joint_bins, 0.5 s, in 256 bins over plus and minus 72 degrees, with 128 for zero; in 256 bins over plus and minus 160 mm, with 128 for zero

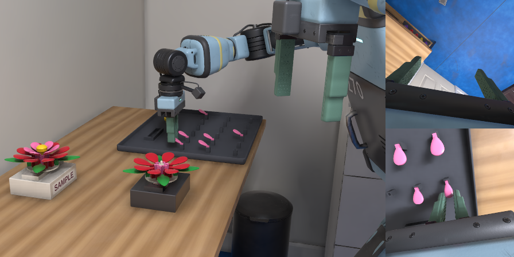R joints 86 58 -72 98 77 -87 53, 489 -352 40, -4 1 -100, 27 96 0, 17. L joints 131 77 -72 130 -64 113 -107, 321 345 331, 1 0 -100, -25 97 0, 110. Torso joints 432. Base. Camera 475 902 470, -3 -95 -31, -100 3 2

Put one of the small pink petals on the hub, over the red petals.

131 129 130 130 130 123 129 30 128 128 128 128 128 128 128 255 128 128 128 128
